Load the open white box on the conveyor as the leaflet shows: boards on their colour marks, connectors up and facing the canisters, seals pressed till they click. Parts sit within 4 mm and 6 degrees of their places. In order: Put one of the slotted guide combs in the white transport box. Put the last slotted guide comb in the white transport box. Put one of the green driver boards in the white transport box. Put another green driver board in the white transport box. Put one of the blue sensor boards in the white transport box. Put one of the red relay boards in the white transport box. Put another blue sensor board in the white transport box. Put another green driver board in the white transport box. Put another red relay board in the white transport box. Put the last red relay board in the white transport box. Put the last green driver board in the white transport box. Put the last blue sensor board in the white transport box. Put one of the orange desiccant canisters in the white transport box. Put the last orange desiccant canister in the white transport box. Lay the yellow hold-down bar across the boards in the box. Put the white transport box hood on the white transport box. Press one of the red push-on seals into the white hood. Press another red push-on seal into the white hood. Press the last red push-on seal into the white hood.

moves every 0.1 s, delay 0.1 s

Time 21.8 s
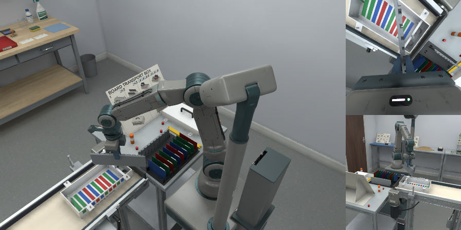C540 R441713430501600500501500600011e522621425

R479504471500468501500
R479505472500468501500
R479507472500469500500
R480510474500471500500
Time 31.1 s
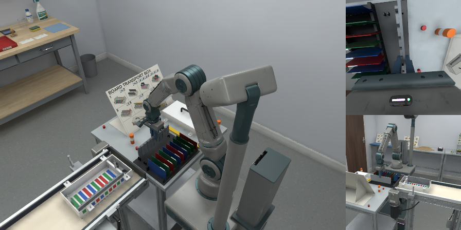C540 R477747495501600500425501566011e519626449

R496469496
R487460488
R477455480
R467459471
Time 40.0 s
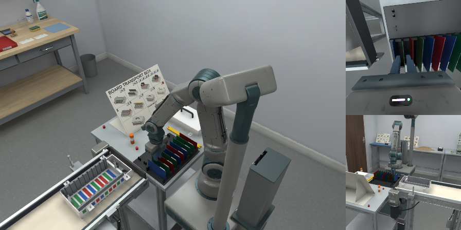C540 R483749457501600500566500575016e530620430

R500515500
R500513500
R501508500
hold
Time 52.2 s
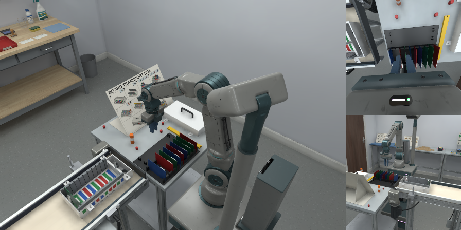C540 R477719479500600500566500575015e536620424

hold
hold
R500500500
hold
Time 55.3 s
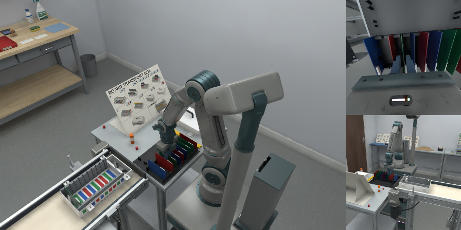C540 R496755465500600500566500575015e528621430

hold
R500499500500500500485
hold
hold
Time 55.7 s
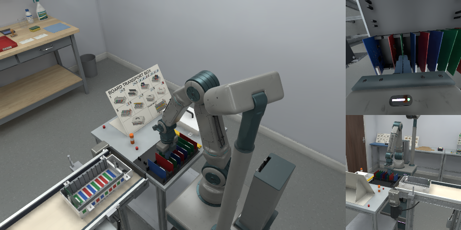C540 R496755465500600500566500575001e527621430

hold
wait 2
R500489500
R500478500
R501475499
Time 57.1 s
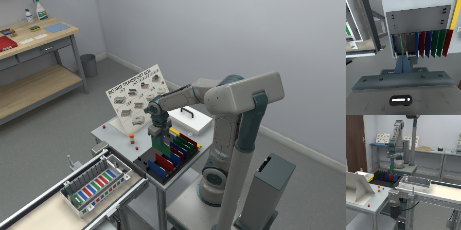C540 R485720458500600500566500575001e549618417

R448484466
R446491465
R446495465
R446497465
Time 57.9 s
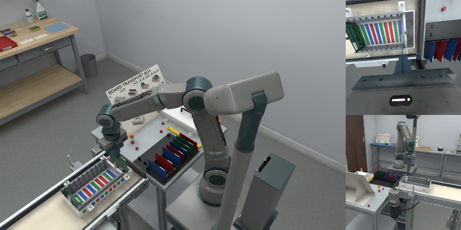C540 R439712429501600500566499575001e523621420

R447497466e456518492
R449498467
R451500468
R455504471
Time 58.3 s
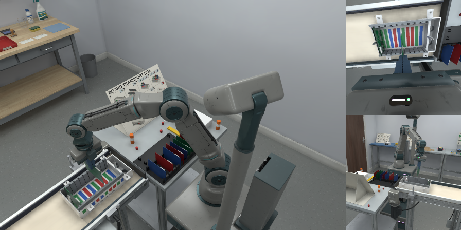C540 R415711414501600500566499575001e503629417

R460508475
R471512482
R483515489
R493515496
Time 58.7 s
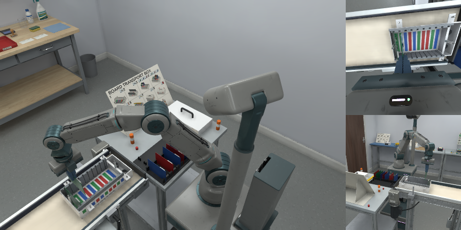C540 R400716404501600500566499575001e487640413

R498514499
R500509500
hold
hold
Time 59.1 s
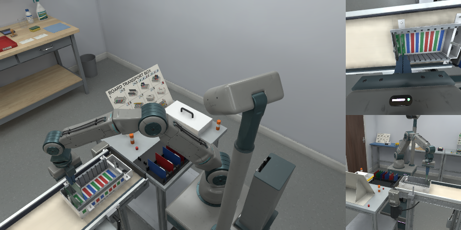C540 R399721404500600500566500575001e485643412

hold
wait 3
R500502501
R500506501
R500508501
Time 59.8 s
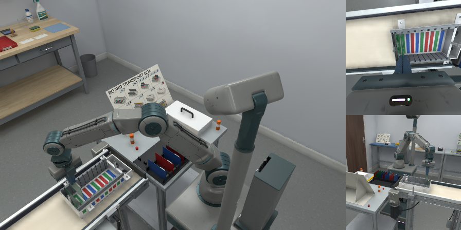C540 R399721404500600500566500575001e485643413

R500507500
R500506500
R500506500
hold
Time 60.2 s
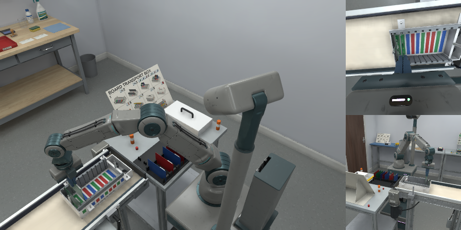C540 R399725404500600500566500575001e484644413

hold
hold
hold
R500508500
R500516500
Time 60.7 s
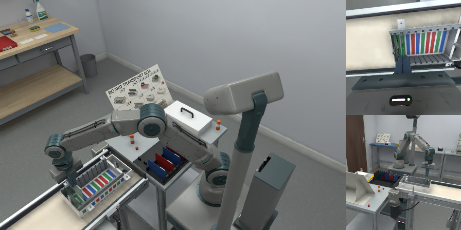C540 R399725404500600500566500575001e484644413

R500522500
R500524500
R500523501
R500520501
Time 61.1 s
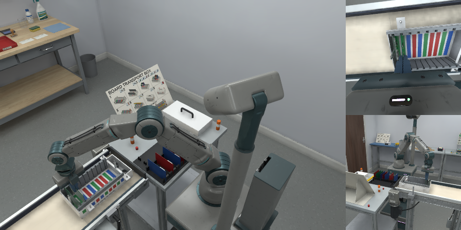C540 R399736404500600500566500575001e481646413

R500516500
R500511500
R500506500
R501501500500500500511
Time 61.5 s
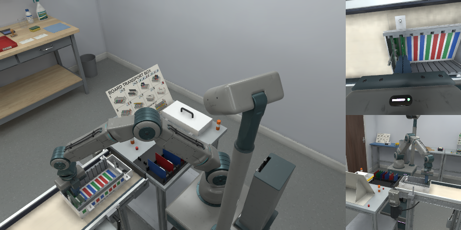C540 R399741404500600500566500575001e480648412

hold
R500499500
hold
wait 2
R501491500
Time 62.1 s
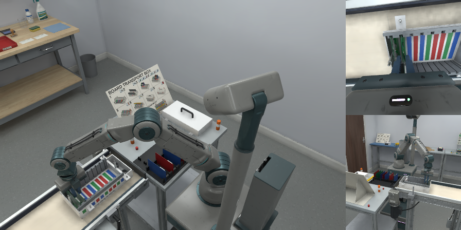C540 R399741404500600500566500575012e479648412

R501482500
R501479501
R505482503
R517480510
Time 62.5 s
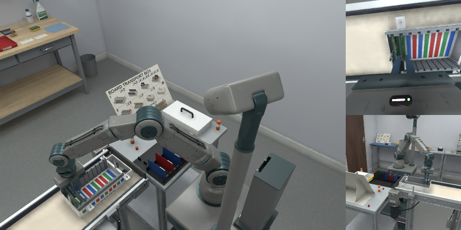C540 R399735404500600500566500575012e482645413

R532479518
R545485525
R552494529500500500503
R555501531
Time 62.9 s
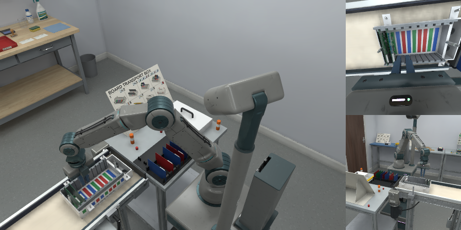C540 R412728411500600500566500575012e493636416

R555504531
R555506531
R555506531
R555506530
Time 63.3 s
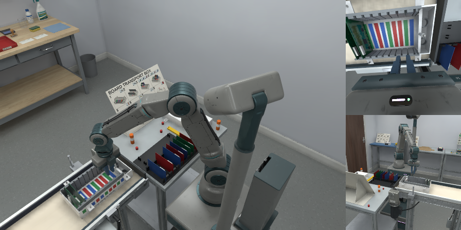C540 R439730426499600500566500575015e516624420

R554507530
R553508530
R551509529
R547510526
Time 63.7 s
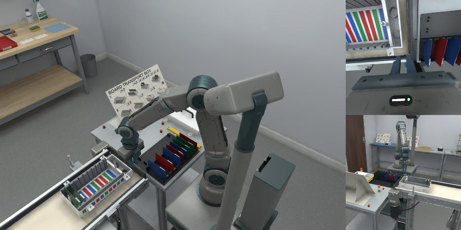C540 R460732437499600500566500575015e528620420

R543513524
R535516519
R525518514
R513517508
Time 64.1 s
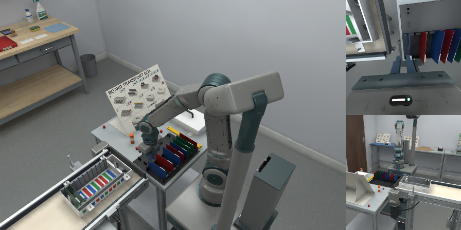C540 R479738447500600500566501575015e537619420

R504514503
R501508500
R500502500
hold
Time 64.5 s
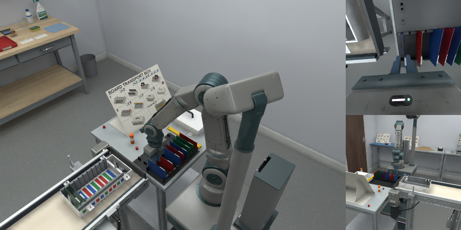C540 R482744449500600500566500575015e534619422

hold
hold
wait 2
R499509500
R498518500
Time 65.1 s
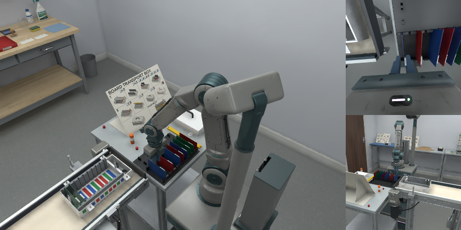C540 R482744449500600500566500575015e534619422

R498519501
R500517501
R501515500
R500513500
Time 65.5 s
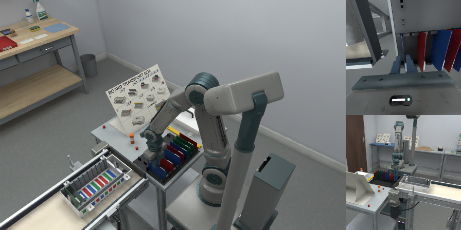C540 R482752449500600500566500575015e527621425

R500508500
hold
hold
R500499500500500499485
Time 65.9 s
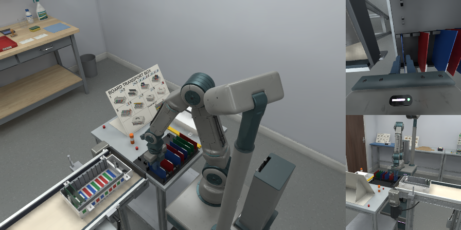C540 R482755449500600500566500575015e524622427

hold
R500500500500500500500
hold
hold
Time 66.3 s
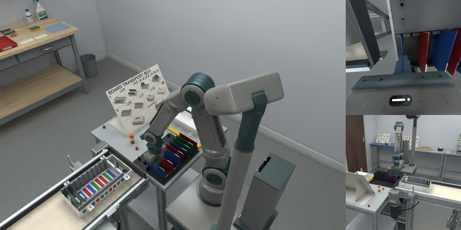C540 R482755449501600500566500575001e523622427

hold
R500489500
R500477500
R500474500
R500476499
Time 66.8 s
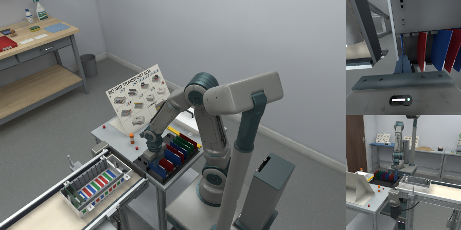C540 R482750449500600500566500575001e528620425

R499473499
R497467498
R489457494
R478450489
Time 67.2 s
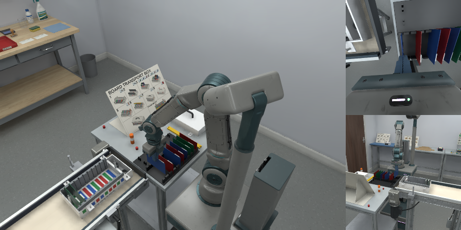C540 R480735448500600500566500575001e541618419

R467453482
R456462476
R448475472
R444485470
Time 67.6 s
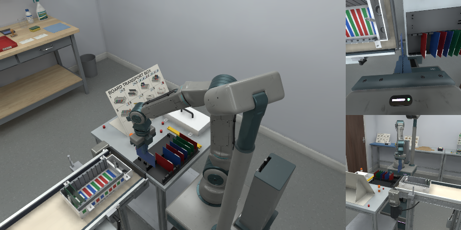C540 R467718442500600500566499575001e541618417

R442491469
R442494469
R442496469
R443496470
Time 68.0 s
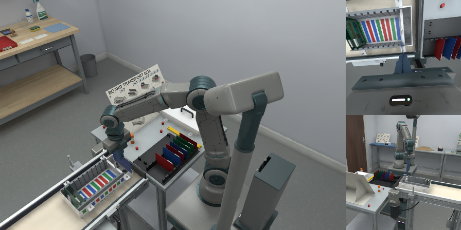C540 R442713429501600500566499575001e523621420

R445498471
R447500472
R451503474e457524490
R456506477
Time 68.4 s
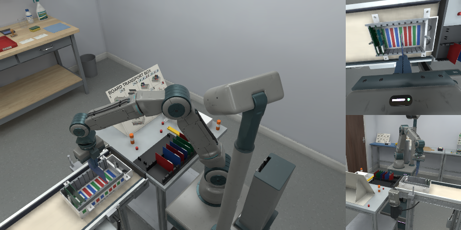C540 R418712416501600500566499575001e502630419

R468511483
R481515491
R492516496
R498514499
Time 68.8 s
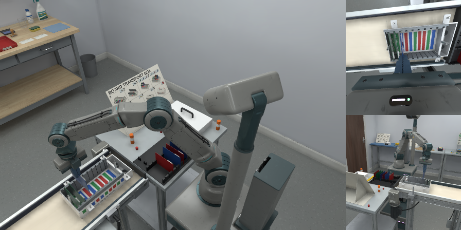C540 R403716409501600500566499575001e489639415

R500509500
hold
hold
hold
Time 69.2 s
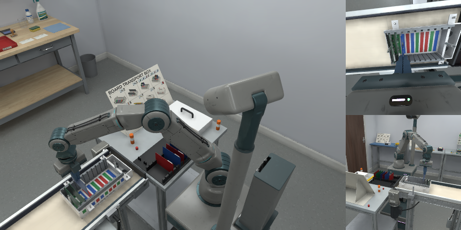C540 R402721408501600500566499575001e488640415

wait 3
R500503501
R500506501
R500507501
R501507500
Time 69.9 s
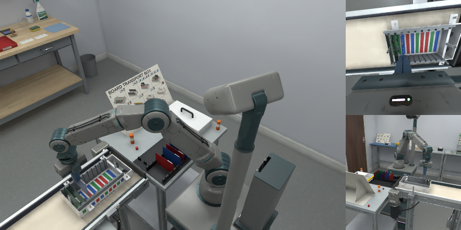C540 R402723408501600500566499575001e487640415

R500507500
R500506500
hold
hold
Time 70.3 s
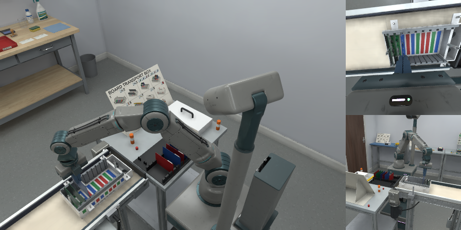C540 R403725408501600500566499575001e487641415

R500500500
hold
R500501500
R500507500
R500515501
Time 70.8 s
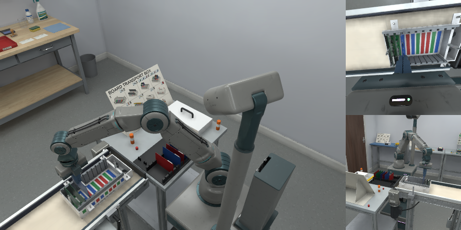C540 R402725408501600500566499575001e486641415

R500521501
R500523500
R500523500
R500521500
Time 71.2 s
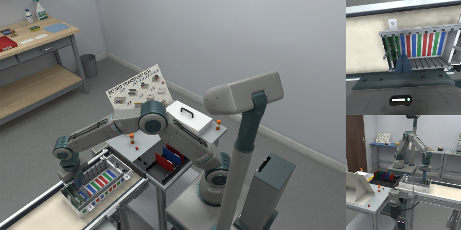C540 R402735408501600500566499575001e483644415

R500516500
R500511500
R500506500
R500501500500500500511
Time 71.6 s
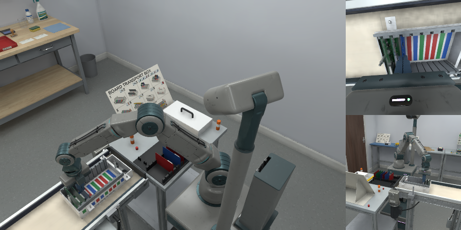C540 R402741408501600500566499575001e482645415

hold
hold
hold
R501491501
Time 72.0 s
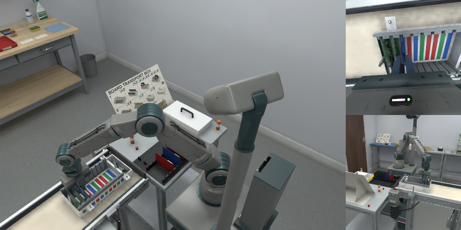C540 R402741408501600500566499575012e482645415

R501481501
R502478501
R506480503
R520479512
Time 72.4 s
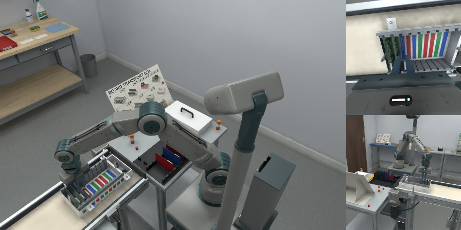C540 R403735409501600500566499575012e484643416

R537479522
R550486530
R555496533500500500503
R557502534
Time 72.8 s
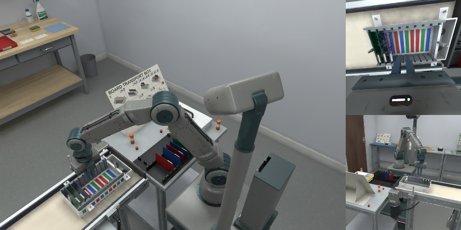C540 R420727419500600500566500575012e503630420

R557505534
R557506534
R557506534
R557506534
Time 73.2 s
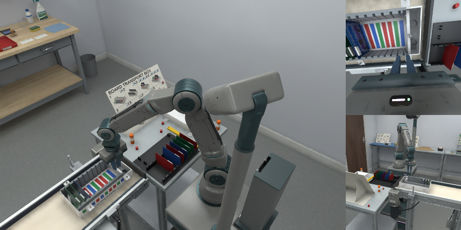C540 R442729432500600500566500575015e517624422

R557507534
R555508533
R553508532
R550510530
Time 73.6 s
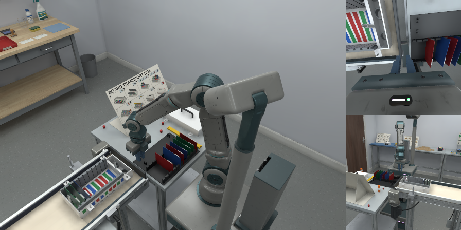C540 R470733448500600500566500575015e536619421

R546512528
R537516523501500500500
R528519517
R515518509
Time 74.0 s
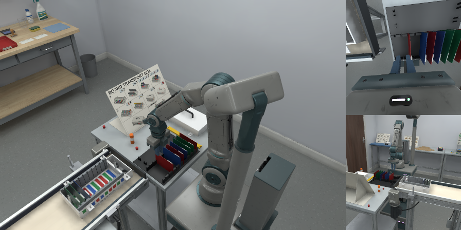C540 R489739458499600500566500575015e540618422

R505514504
R501508501
hold
hold
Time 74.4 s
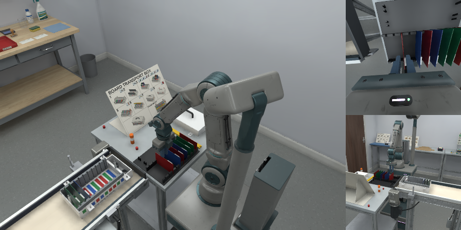C540 R491744460500600500566500575015e537619423

hold
hold
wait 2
R499509500
R499517500
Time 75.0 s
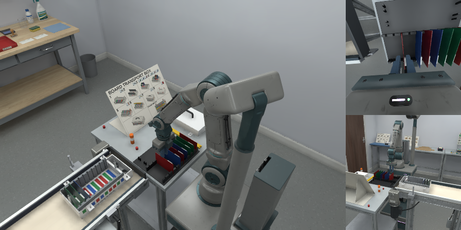C540 R491744460500600500566500575015e537619423

R499519500499500499500
R499517500
R500515500
R501513500
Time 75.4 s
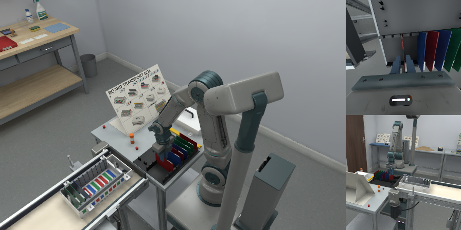C540 R491752460501600500566500575015e530620428

R501508500
hold
hold
R500499500500500500485
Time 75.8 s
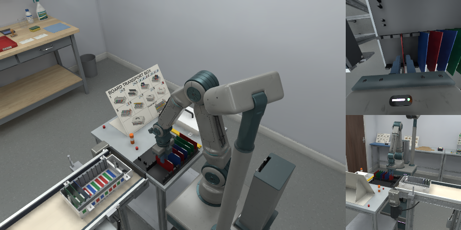C540 R491755460501600500566500575015e527621430

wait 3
R500500500
hold
hold
R500488500
